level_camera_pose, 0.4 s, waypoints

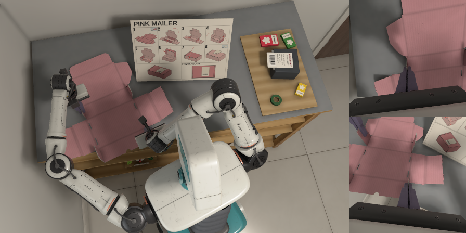R -113 1321 389, -21 88 44, 90 0 43, 2. L -405 1321 480, 1 100 -4, 90 1 43, 2. Base. Camera 1373, 0 95 32, 100 0 0
R472830347479588544590500543002 L399830370501600496590501543002 B500500500

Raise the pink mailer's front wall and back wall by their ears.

R470829351491598519590500544000 L400829367491598517590501543000
